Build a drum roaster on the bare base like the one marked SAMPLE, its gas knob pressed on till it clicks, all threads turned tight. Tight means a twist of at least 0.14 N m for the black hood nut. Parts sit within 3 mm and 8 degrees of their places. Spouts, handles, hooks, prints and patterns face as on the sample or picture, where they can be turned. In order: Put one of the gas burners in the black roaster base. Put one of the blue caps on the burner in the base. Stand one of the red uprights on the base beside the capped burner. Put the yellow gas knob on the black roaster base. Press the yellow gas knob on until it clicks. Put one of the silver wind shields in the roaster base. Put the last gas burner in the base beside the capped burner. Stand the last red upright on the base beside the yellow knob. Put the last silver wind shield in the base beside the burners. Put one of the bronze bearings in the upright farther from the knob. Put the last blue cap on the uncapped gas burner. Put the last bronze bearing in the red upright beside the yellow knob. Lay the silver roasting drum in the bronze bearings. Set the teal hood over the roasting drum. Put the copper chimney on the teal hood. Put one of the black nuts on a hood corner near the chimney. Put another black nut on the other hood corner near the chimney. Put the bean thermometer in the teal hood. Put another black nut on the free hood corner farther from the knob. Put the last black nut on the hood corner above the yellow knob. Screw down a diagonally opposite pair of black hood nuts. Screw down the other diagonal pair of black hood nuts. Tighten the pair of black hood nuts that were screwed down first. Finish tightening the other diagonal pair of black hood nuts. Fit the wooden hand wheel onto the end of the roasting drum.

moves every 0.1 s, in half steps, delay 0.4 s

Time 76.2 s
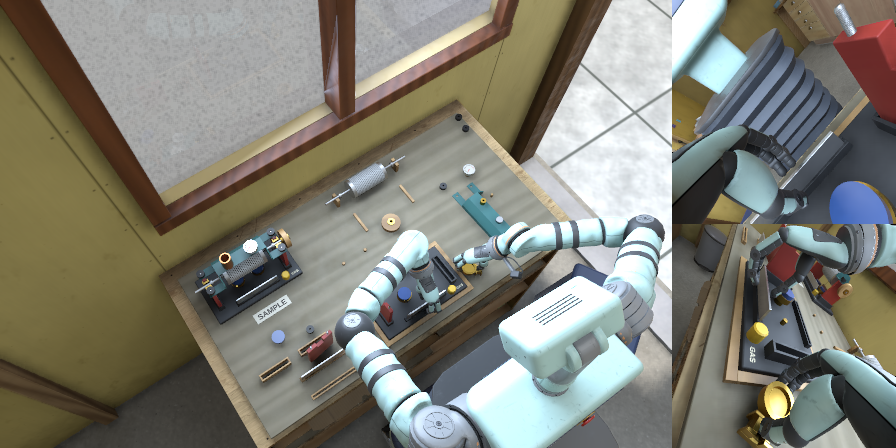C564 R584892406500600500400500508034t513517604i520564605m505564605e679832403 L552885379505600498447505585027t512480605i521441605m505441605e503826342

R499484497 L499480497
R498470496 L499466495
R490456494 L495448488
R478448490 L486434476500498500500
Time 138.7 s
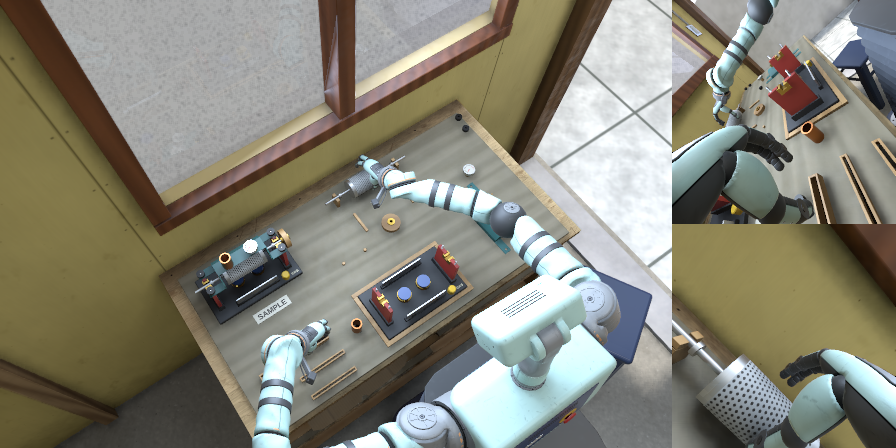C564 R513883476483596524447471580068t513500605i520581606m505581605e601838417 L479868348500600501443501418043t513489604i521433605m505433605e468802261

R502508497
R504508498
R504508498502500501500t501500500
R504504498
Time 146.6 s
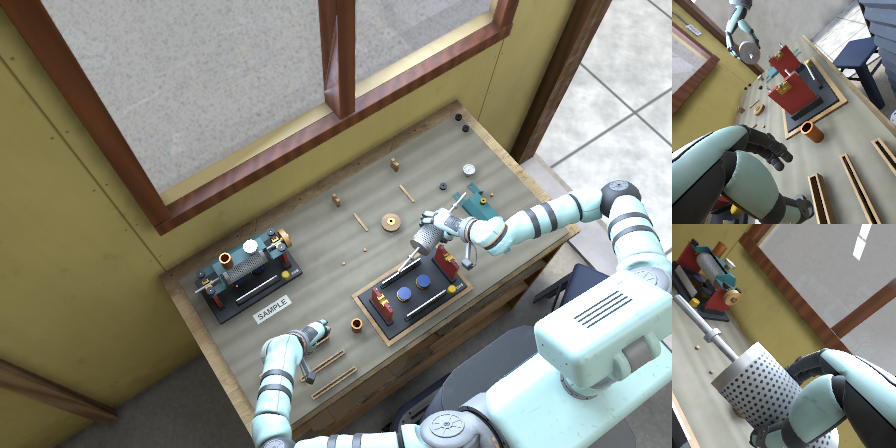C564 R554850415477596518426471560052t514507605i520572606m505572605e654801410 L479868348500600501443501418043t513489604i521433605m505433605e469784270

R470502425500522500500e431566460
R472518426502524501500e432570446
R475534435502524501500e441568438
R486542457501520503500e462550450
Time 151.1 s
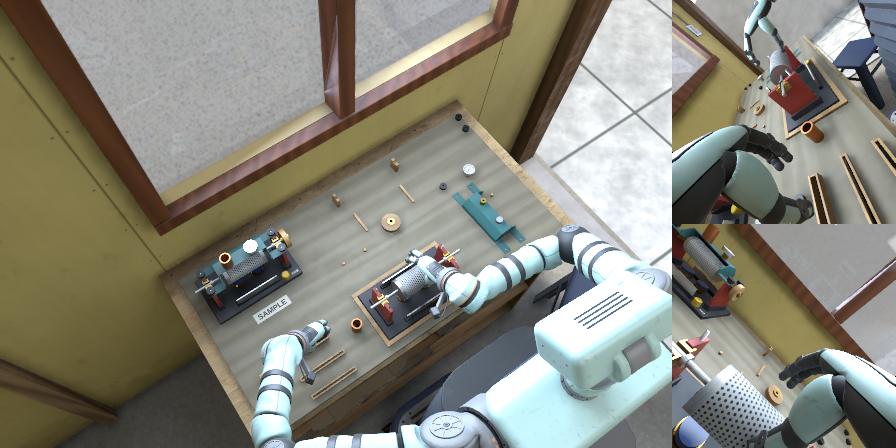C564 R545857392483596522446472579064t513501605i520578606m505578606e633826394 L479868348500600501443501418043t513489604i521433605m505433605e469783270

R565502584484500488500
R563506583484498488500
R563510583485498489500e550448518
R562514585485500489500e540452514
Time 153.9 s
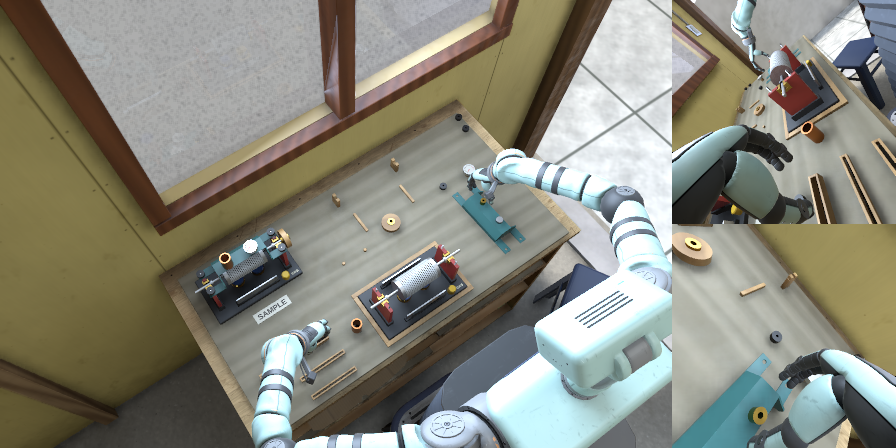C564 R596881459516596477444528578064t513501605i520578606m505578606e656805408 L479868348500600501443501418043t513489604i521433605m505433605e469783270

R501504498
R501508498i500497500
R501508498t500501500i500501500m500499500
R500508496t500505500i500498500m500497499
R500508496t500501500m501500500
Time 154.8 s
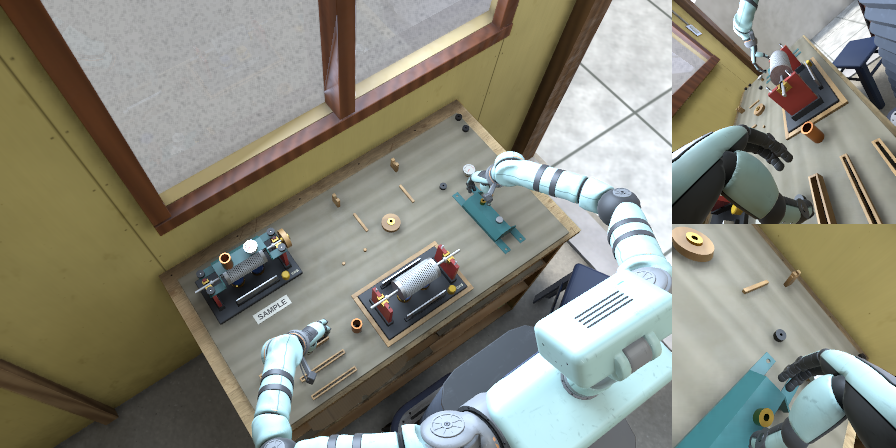C564 R595884459516596477444528578055t513506605i520575606m505572605e655806408 L479868348500600501443501418043t513489604i521433605m505433605e469783270

R502508497
R504504498
R501500498
hold
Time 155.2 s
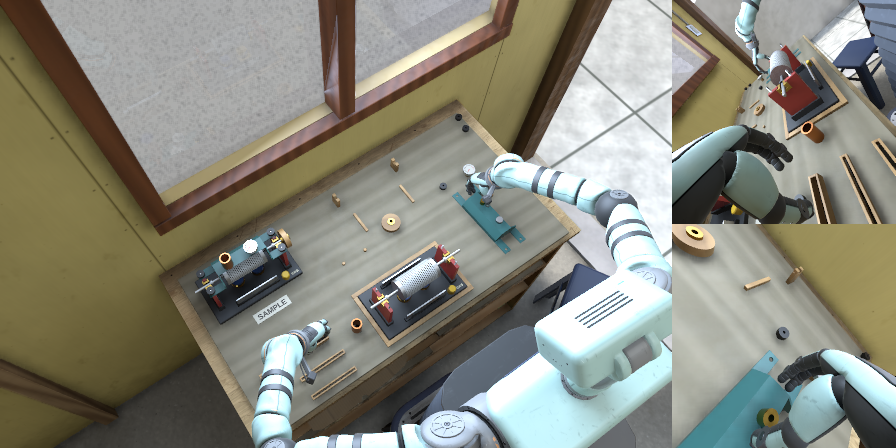C564 R595886459516596477444528578054t513506605i520573606m505573606e654808407 L479868348500600501443501418043t513489604i521433605m505433605e469783270

hold
Rm500498500 Lt500501500i499498500m500499500
Rt500504500i500496500m500495500 Lt500502500m500498500
hold
Rm500495500 Li500499500
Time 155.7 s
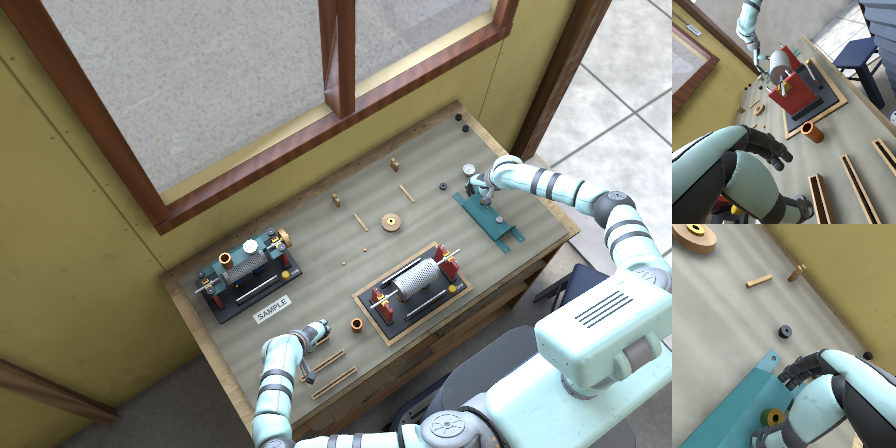C564 R595888459516596477444528578055t513506605i520573606m505573605e653808407 L479868348500600501443501418043t513489604i520433605m505433605e469783270

Rt499503500i500496500m500495500
Rt499504500i500496500m500495500
Ri500495500m500501500
Rt500499500i500495500m500501500
Rt500503499i500498499m500497499
Rt501508499i500496499m500494499
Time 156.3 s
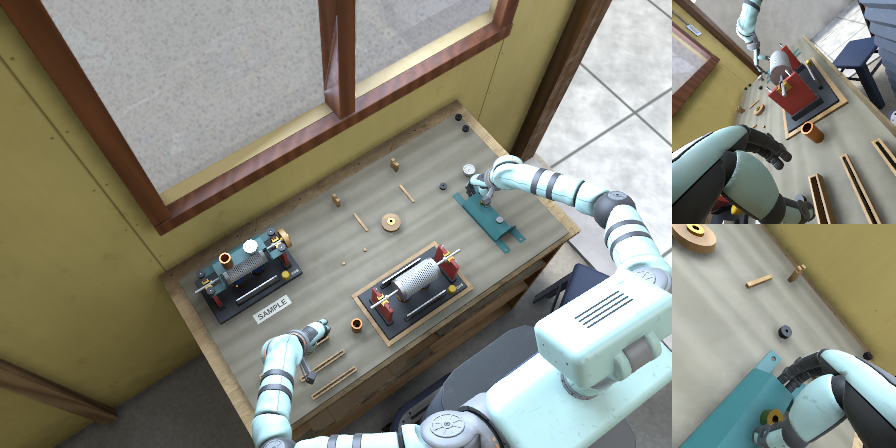C564 R595888459516596477444528578046t513509605i520569606m505568605e653808407 L479868348500600501443501418047t513490604i520431605m505431605e469783270

Rt501515498i500495499m500492498
R501484498i500494500 L507498495
R501468498t500515498i499493499m500492498 L515496490
R500448496i499492499m500491498 L522496485500498500500
R498430492 L531496483500494500500
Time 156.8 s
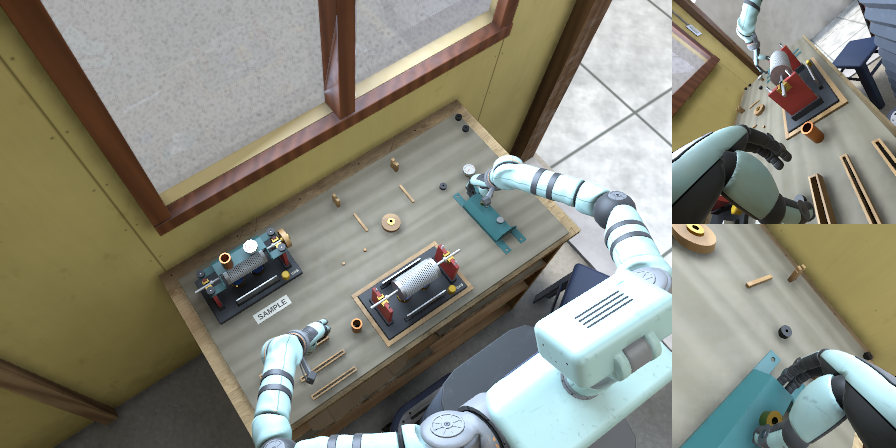C564 R595888459516596478444528578044t513510604i520566605m505566605e653808407 L479868348500600501443501418047t513490604i520431605m505431605e469783270

R489414480 L542496483500492500500
R479404465 L552498486500490500500
R467410449 L560500496497486501500
R458422434e502462513 L568500510497484501500
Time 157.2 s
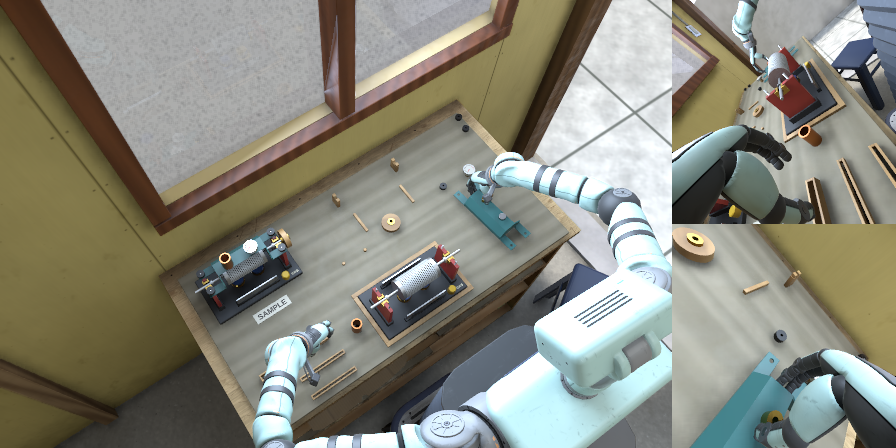C564 R595882459516596478444527578041t513512604i520565605m506566605e656806408 L482868347500600501443501418047t513490604i520431605m505431605e469782269

R449436424497496501500 L565500531500486500500
R447450420496490502500 L554504550501486498500
R456464433495474509500 L536514558500484500500
R470478452491452516500 L521520563502482501500
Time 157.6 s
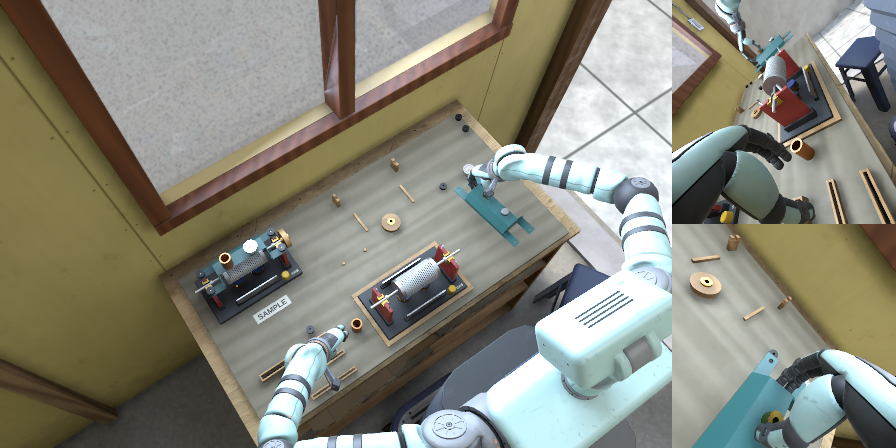C564 R591863451516596478444527579041t513512604i520565605m506566605e662797410 L493868344500600500450500413047t513490604i520431605m505431605e468778270

R481486468489440519500 L511526557502484501500
R488488477491438520500 L502534545502488501500
R489490480492438521500 L500536528500492500500
R489490480493438519500 L497534512
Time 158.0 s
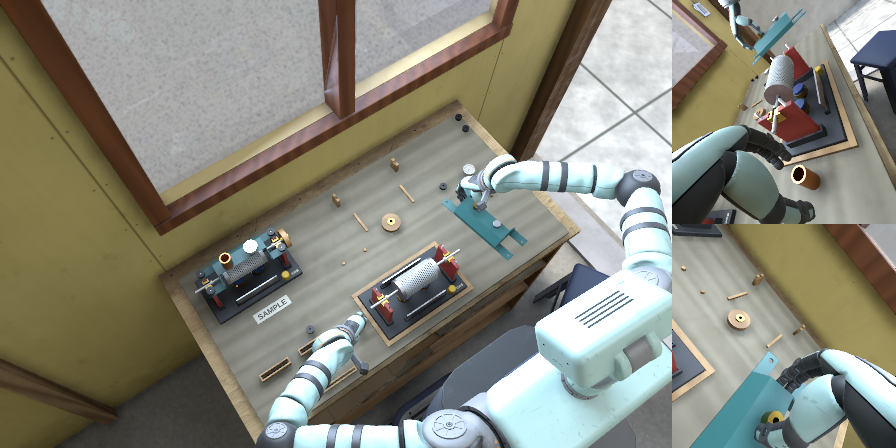C564 R580853436515597479436526572041t513512604i520565605m506565605e661793412 L504870354500600499460499408047t513490604i520431605m505431605e469786278

R487490479493438519500 L498526503
R487490479495438520500 L498518499502500501500
R489490480496438519500 L499510497
R489492480497438517500 L501502498
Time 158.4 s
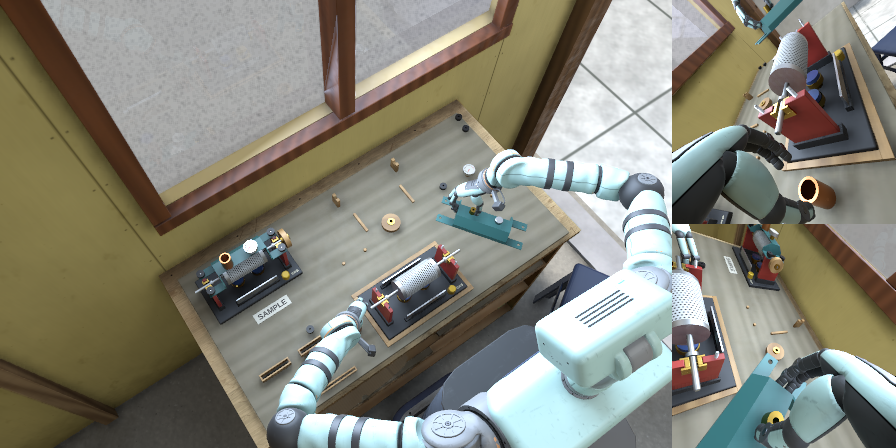C564 R577851431511597479408518534041t512512604i520564605m506566605e663795411 L505877364500600499469499405047t513490604i520431605m505431605e472796285

R489492480499438518500t502514498i500494499
R489490480499438518500 L501498498
R490490478499438518500
R489492480499438518500
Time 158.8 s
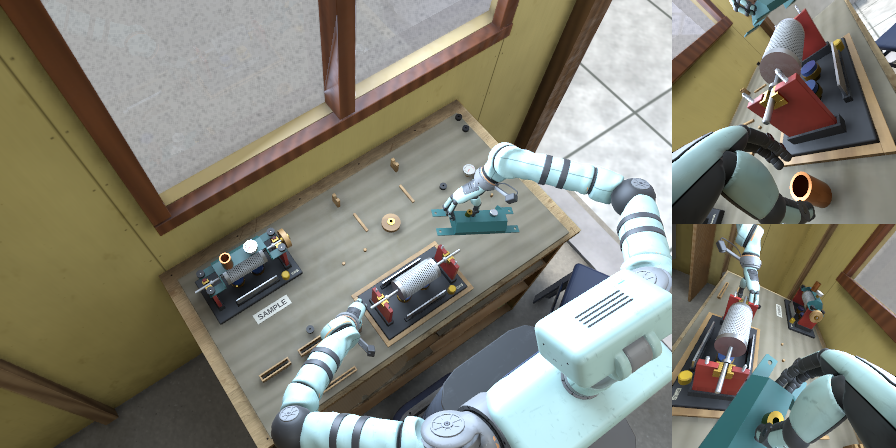C564 R574850426506598479401504487041t512512604i520564605m506565605e659799410 L505882365500600500469500405047t513490604i520431605m505431605e474799286

R489492480502438517500
R489492480502438517500
R489492480503438515500
R490492478503438515500
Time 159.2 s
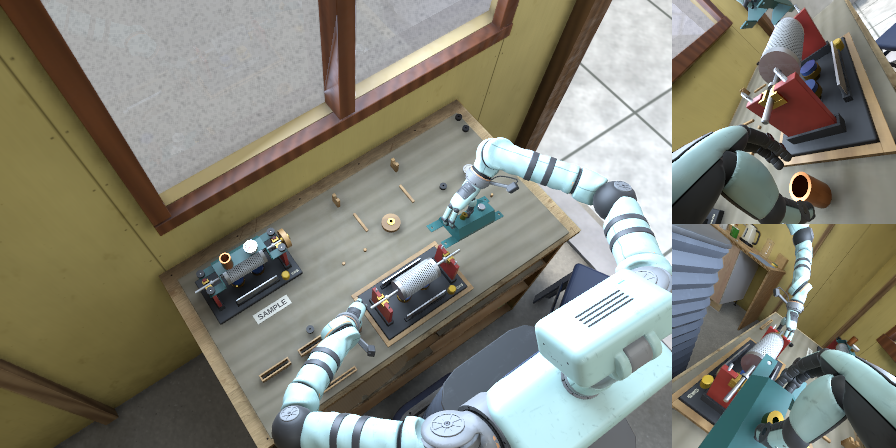C564 R571849422502598480419490443040t513512604i520564605m506565605e650803410 L505882365500600500469500405047t513490604i520431605m505431605e474799286

R490492478504438516500
R489492480504438516500
R490492481504438516500
R491492479506438517500
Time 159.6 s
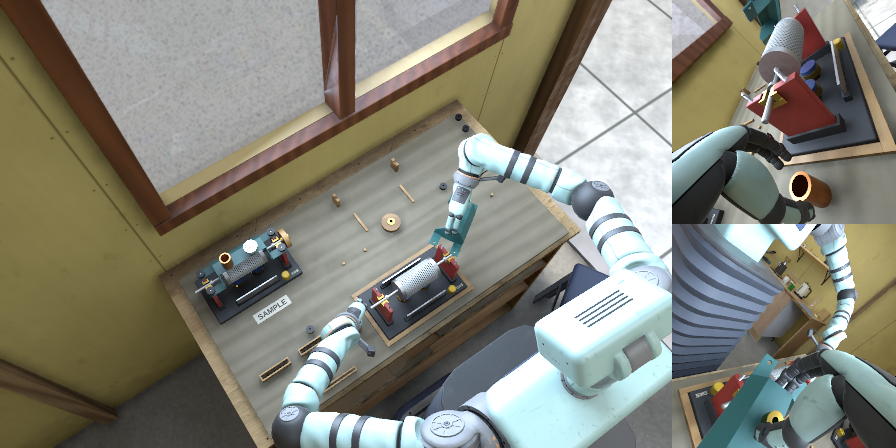C564 R568848418498598480456481412040t513512604i520564605m506565605e638802411 L505882365500600500469500405047t513490604i520431605m505431605e474799286

R490492478507440516500
R490494478507440516500
R490494481509438517500e466474499
R490492481509438517500e470464503
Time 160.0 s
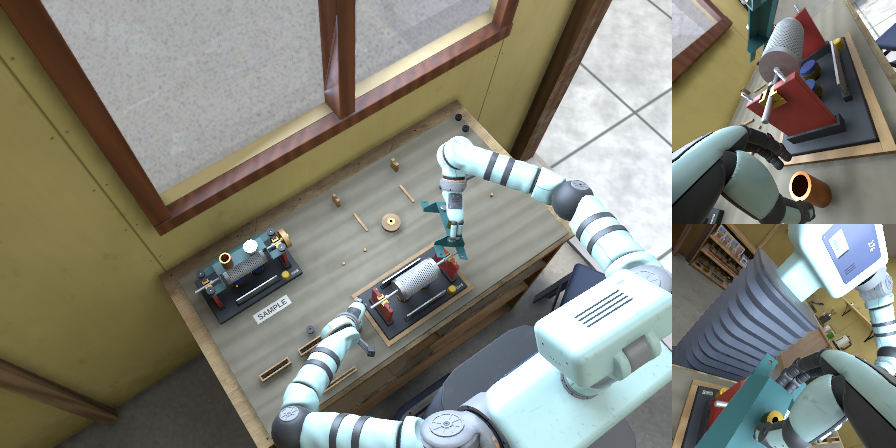C564 R565847414494598481505481402040t513512604i520564605m506565605e626800410 L505882365500600500469500405047t513490604i520431605m505431605e474799286

R491492479509438517500e476468502
R491494479509440517500e478474501
R489494480511438518500e481474501
R490496478511438518500e486480501
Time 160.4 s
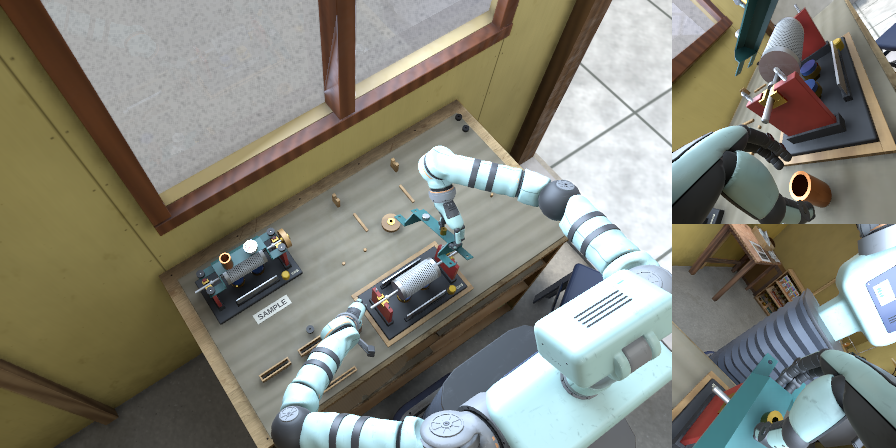C564 R563846410490598482551489415040t514512604i520564605m506565605e618797409 L505882365500600500469500405047t513490604i520431605m505431605e474799286

R491496479512440516500e488488500
R490496481512440516500e492494498
R492498482512440516500e497498498
R492500482512438516500e499508497
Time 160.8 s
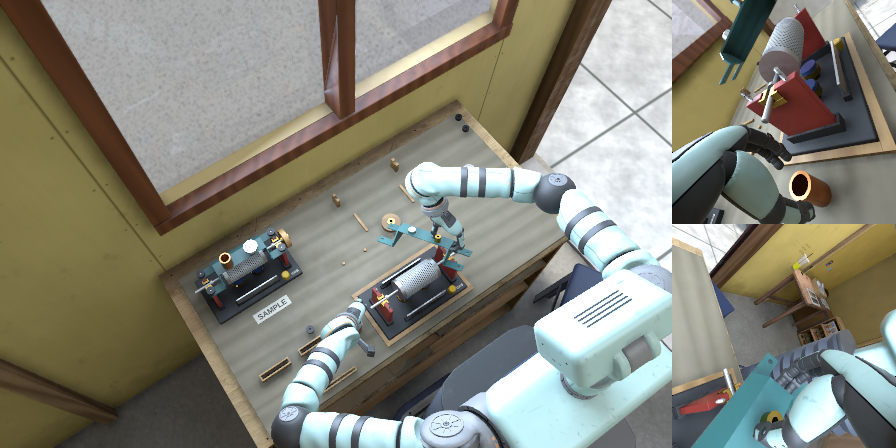C564 R560846405486598483585503448040t514512604i520564605m506565605e614790410 L505883365500600500469500405047t513490604i520431605m505431605e474799286

R492504482513440517500e503512499
R494508483513442517500e505518499
R497510489513448514500
R500508493511456513500
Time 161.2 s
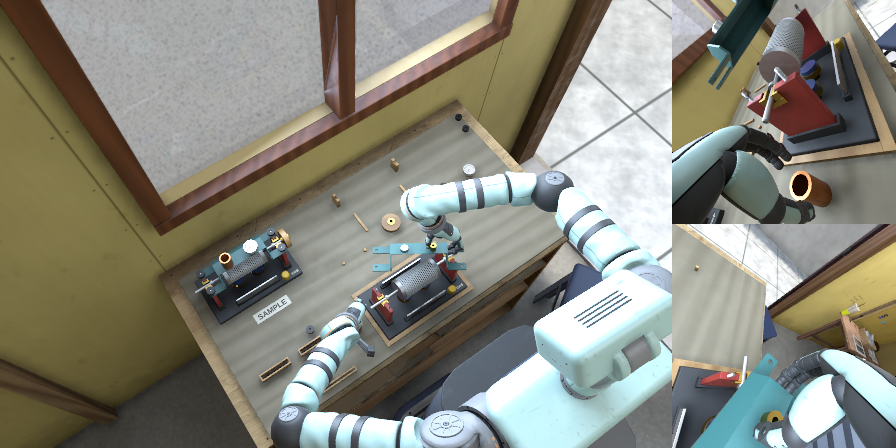C564 R557846401482597484598517493040t514512604i520564605m506565605e613788410 L505882365500600500469500405047t513490604i520431605m505431605e474799286

R502510497507470508500
R503510499504482505500
R501508498502492504500
R501502498
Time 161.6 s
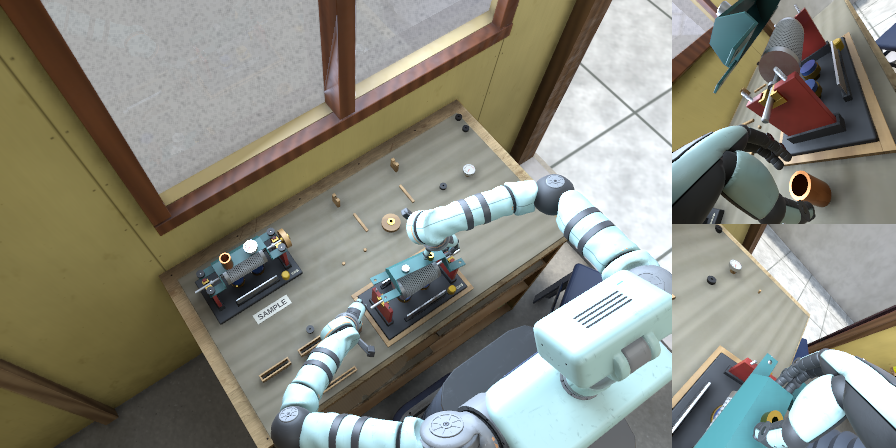C564 R555848398478596485589526538040t514512604i520564605m506565605e614793409 L505882365500600500469500405047t513490604i520431605m505431605e474799286

Rt499513498
R504498498
hold
hold
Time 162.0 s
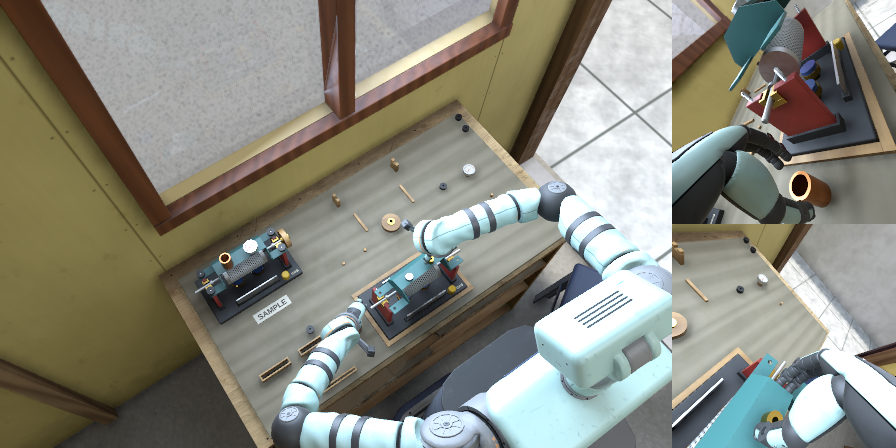C564 R554851398477596485580528553040t514512604i520564605m506565605e617798408 L505882365500600500469500405047t513490604i520431605m505431605e474799286

hold
hold
R503498499511508504500
R505500499521516508500
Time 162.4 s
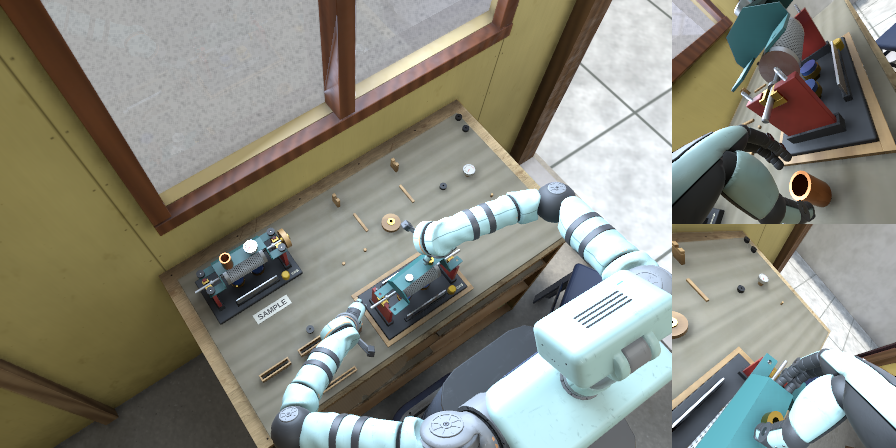C564 R554852398477596485580528553040t513512604i520564605m506565605e617798408 L505882365500600500469500405047t513490604i520431605m505431605e474799286

R505500499516512505500
hold
hold
R503496499499502502500 L503498499t500497500i500503500m500503500
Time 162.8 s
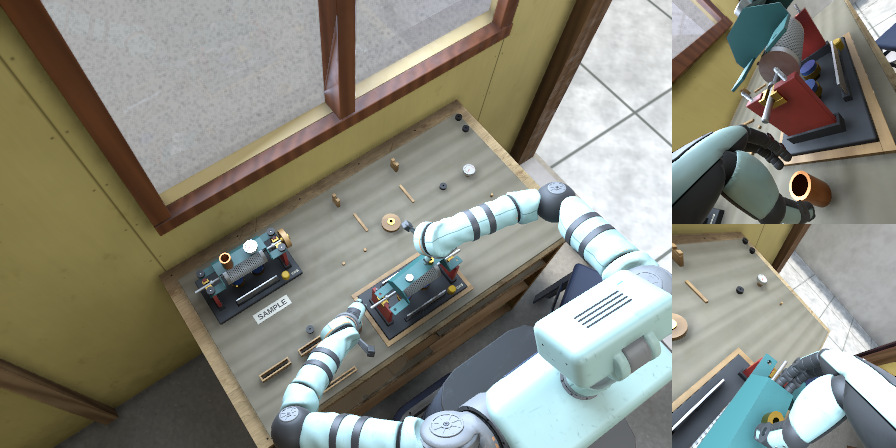C564 R554852398475596489581527552040t513512604i520564605m506565605e616798408 L505882365500600500469500405047t513490604i520431605m505431605e474799286

R503498499 L503502499i500501500m500501500
R503502499502502501500 L503506499t500493500i500503500m500503500
R501504498503502502500 L501508498t500497500i500503500m500503500
R501504498t501514498 L501508498t500496500
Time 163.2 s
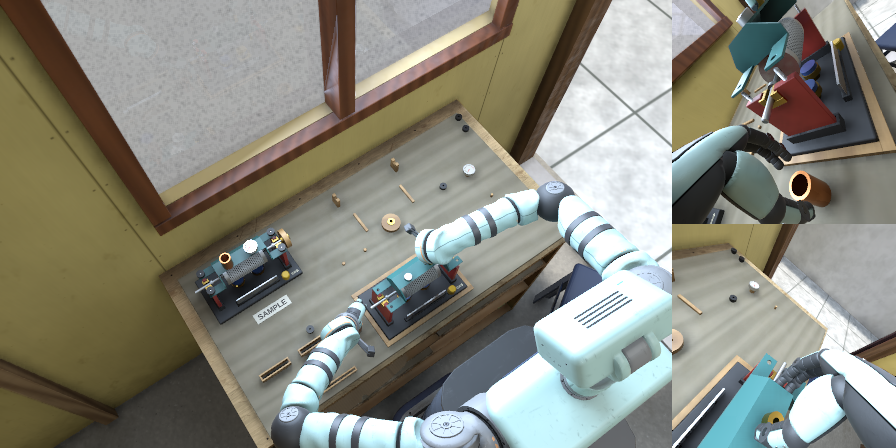C564 R555852398473596497583525549040t513512604i520564605m506565605e616797408 L505882365500600500469500405047t513490604i520431605m505431605e474799286

R504504498 L503508499t500499500
R504504498 L503508499t500496500i500502500m500502500
R503506499 L501508498t500501500i500501500m500501500
R503506499 L501508498
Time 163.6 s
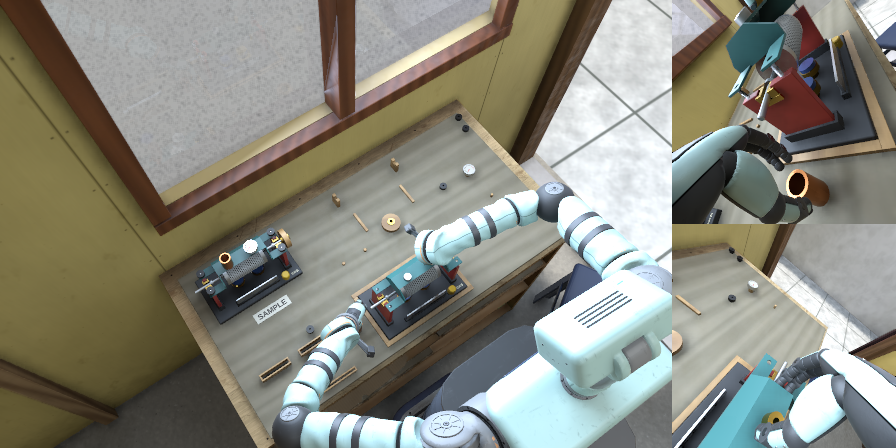C564 R555853398473596499584525548040t513512604i520564605m506565605e616798408 L504884365500600500469500405039t513486604i520434605m505434605e474800286

R503504499 L503508499
R503504499 L503508499t500501500
R504504498 L501508498
R504502498
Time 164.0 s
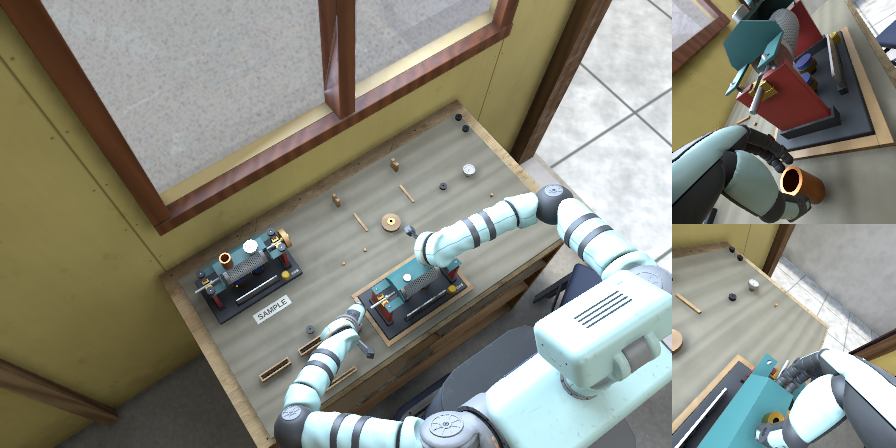C564 R555855398473596499584525548040t513512604i520564605m506565605e616800407 L504887365500600500469500405035t513484604i520436605m505436605e475802287

hold
hold
L503498499
hold
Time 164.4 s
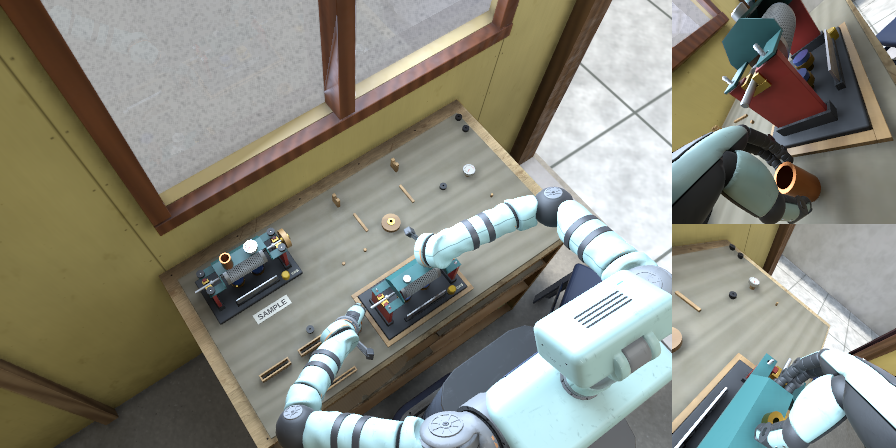C564 R555857398472596499584525548040t513512604i520564605m506565605e616801406 L504889365500600500469500405037t513485604i520436605m505436605e475803287

Rt502514498
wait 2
R502498501t501509499i499497500m499495499 Lt500496500i500504500m500504500
Rt500502500i500499500m500499500 Lt500495500i500505500m500505500
Rt500499500i500501500m500501500 Lt500495500i500505500
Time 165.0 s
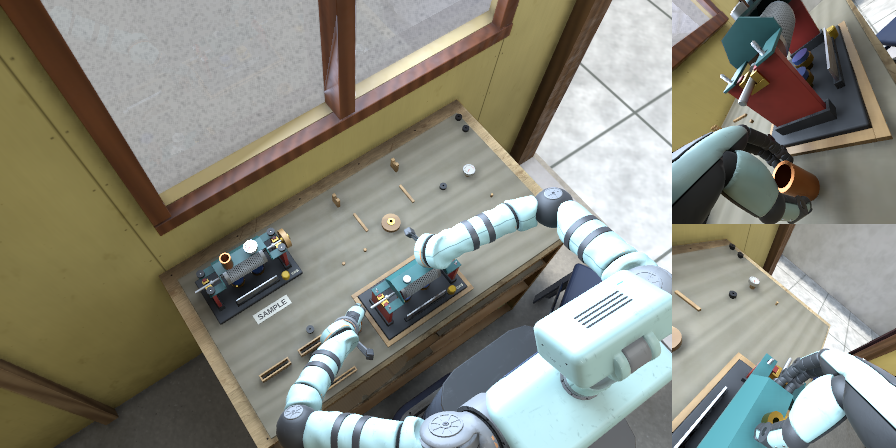C564 R555858398472596499584525548040t513512604i520564605m506565605e616801406 L504890365500600500469500405037t513485604i520436605m505436605e476803287

Rt500499500i500501500m500501500 Lt500495500i500505500m500505500
Rt500498500i500502500m500502500 Lt500496500i500505500m500505500
Rt500498500i500503500m500503500 Lt500496500i500506500m500505500
Rt500495500i500507500m500506500 Lt500501500i500501500m500505500
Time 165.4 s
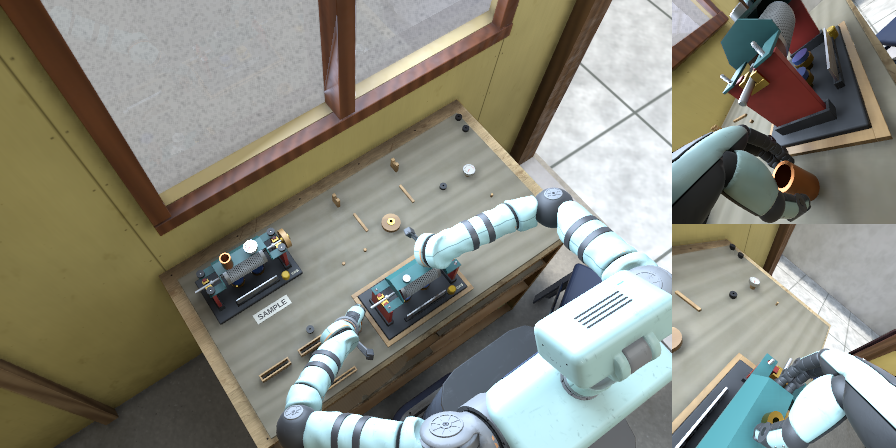C564 R555858398472596499584525548042t514511604i520564605m506566605e616802406 L504890365500600500469500405030t513482605i520440605m505440605e476803287

Rt499497500 Lt500495499i500503499m500501499
Lt501489497i499504498m500502498
Lt501483496i499507498m500504498
R503494499 L503494499m500505498
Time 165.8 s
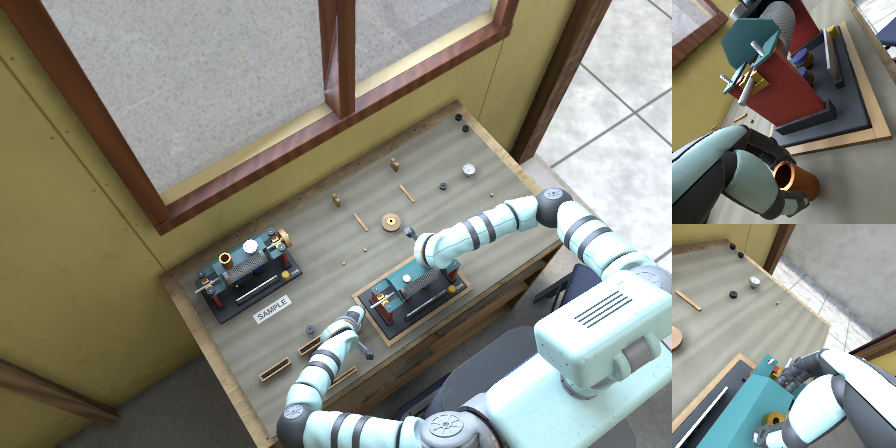C564 R555858398472596499584525548047t513508604i520567605m506568605e616802406 L504890365500600500469500405024t513481605i520444606m505444605e476803287

R504480498 L503486499i499508498
R504466500500502500500 L503476499t502487497m500506498
R508454507498504499500 L503466499
R513454514497512498500 L503454499
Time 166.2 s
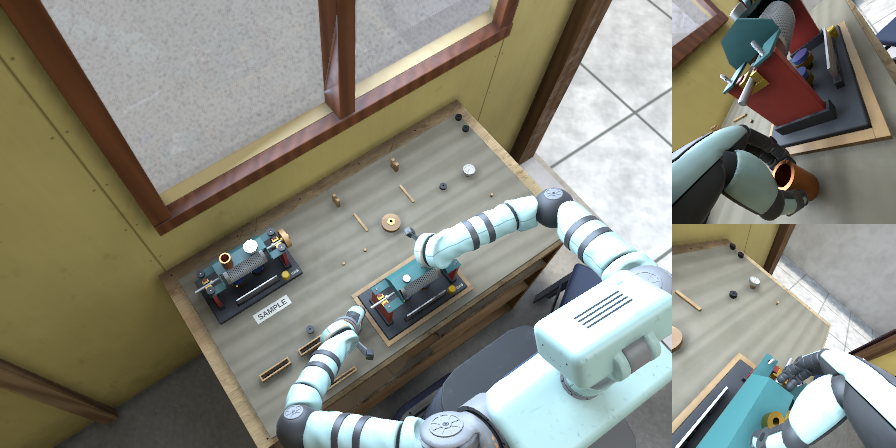C564 R555858398472596499584525548054t513506604i520572605m506573605e616802406 L504890365500600500469500405022t513479604i520443605m505444605e476803287

R515472525490534497500 L503444499
R520490533485552494500 L505434503
R522500534485558494500e506490506 L505426507
R524504535485560494500e510498503 L504422509
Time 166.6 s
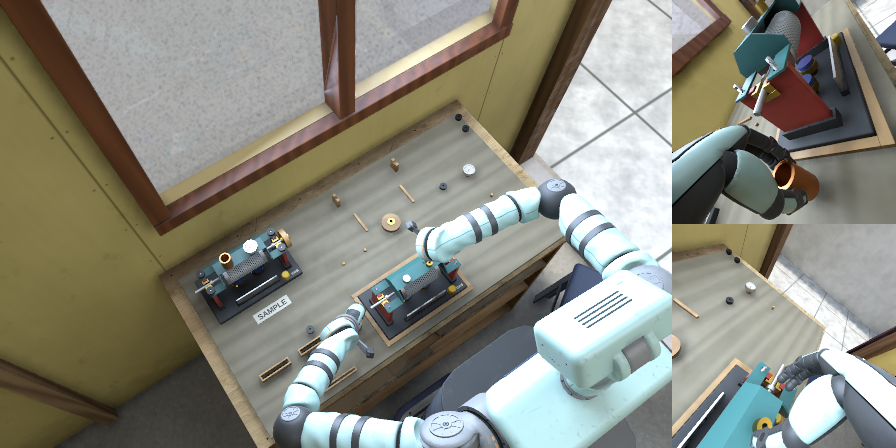C564 R556850399472596499585525546054t513506604i520572605m506573605e616796409 L504884365500600500469500405022t513478604i520443605m505444605e474801287

R524506535485560494500 L505420515
R522508534487560495500 L510422522
R522510534488562493500 L511428532
R522510534488562493500 L513434542
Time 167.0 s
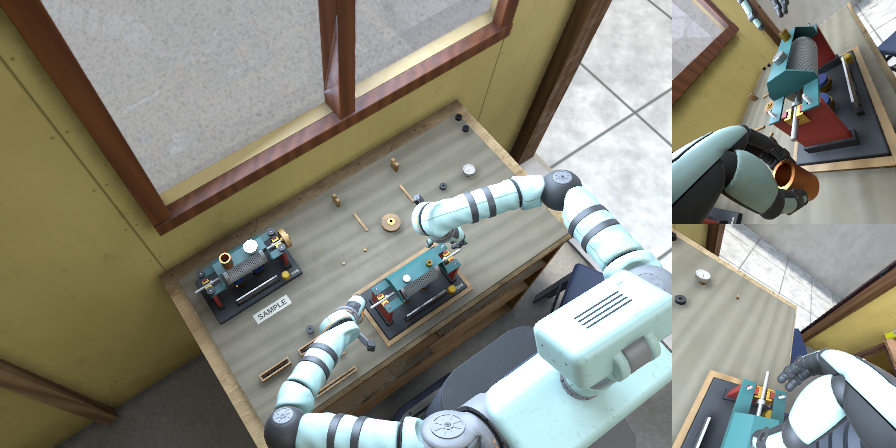C564 R560849406476597499597524507054t513506604i520572605m506573605e617790411 L504870366500600500469500405022t513478604i520443605m505445605e471793285

R522510534490560494500 L512444546
R522510534490560494500 L513456545500498500500
R521510531491560495500 L512466539
R521510531491560495500 L510474531
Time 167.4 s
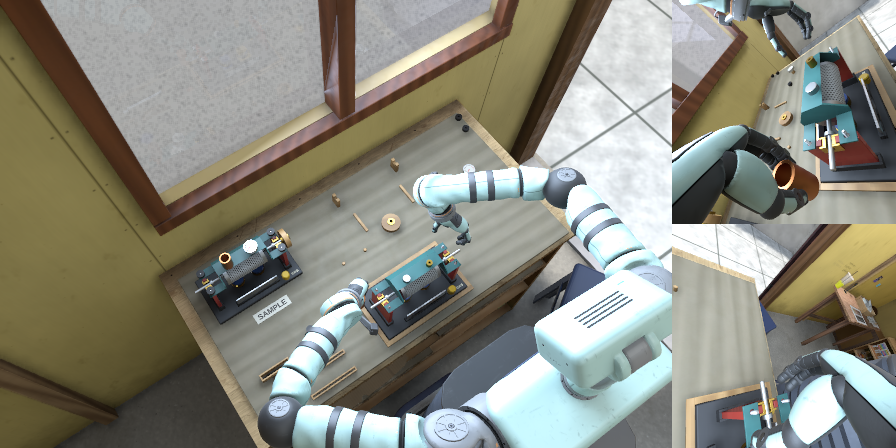C564 R564851414481598499590517460054t513506604i520572605m506573605e620789412 L506854372500600500469500405022t513478604i520443605m505445605e470783288

R521510531491562495500 L507480520
R521510531494562494500 L505486512
R521510531494562494500 L503492506
R521512531494562494500 L503496502
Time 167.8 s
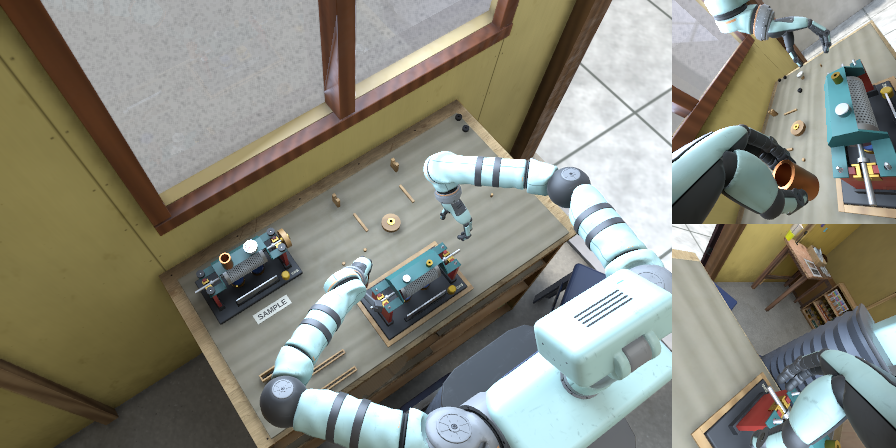C564 R568854422485599499563509422054t513506604i520572605m506573605e622790413 L508845382500600500470500405022t513478604i520443605m505445605e471778296

R520512533494560494500
R520510533496562495500e526520499
R521510531496562495500e533526496
R521512531496562495500e533524496
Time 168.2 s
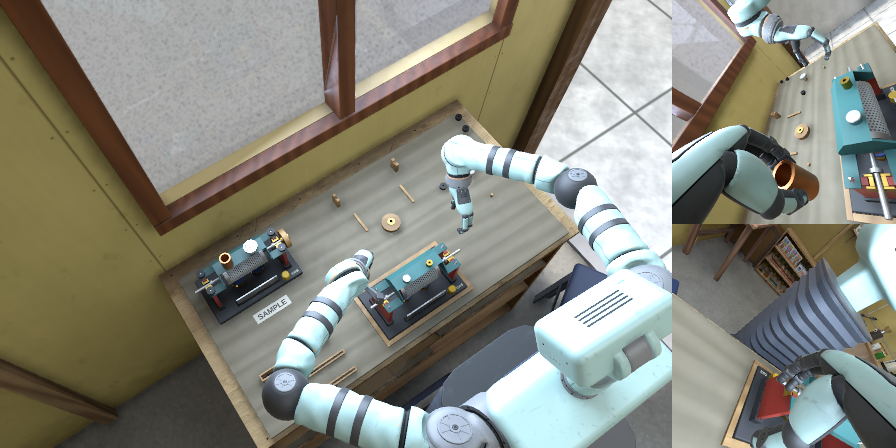C564 R573857429490599499519501402054t513506604i520572605m506573605e627792413 L509843385500600500470500405022t513478604i520443605m505445605e471777299

R521512531499562495500
R520512530499562495500
R520510530499560495500
R520510530500556496500
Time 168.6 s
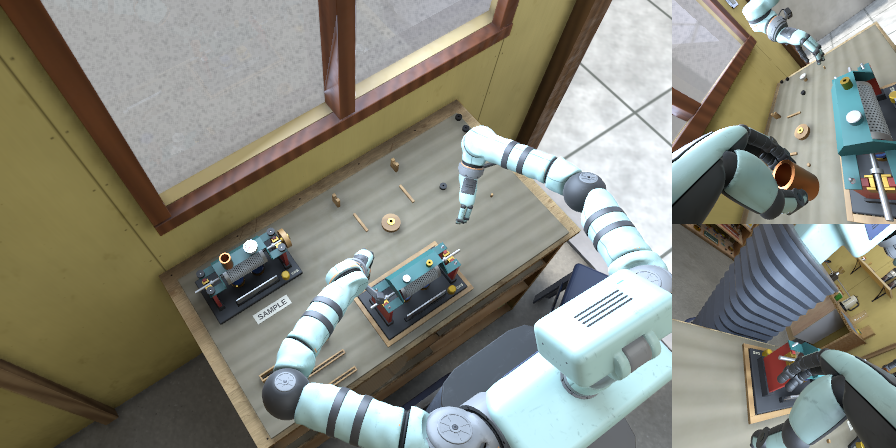C564 R577860437494600499472497404054t513506604i520572605m506573605e633796413 L509843385500600500470500405022t513478604i520443605m505445605e472777299

R523514532500544496500
R524514535501530498500
R518510529500516500500
R512506519
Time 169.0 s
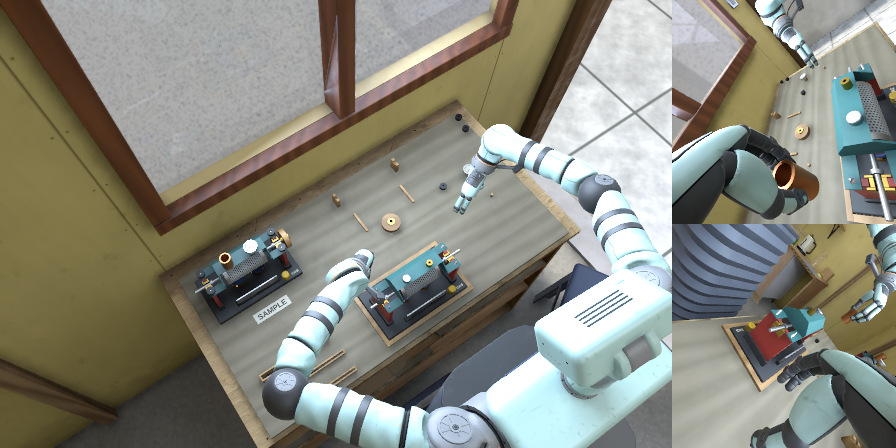C564 R582864444499600499432499427054t513506604i520572605m506573605e642799413 L509843385500600500470500405022t513478604i520443605m505445605e471777299

R507502508
R503498502
hold
hold
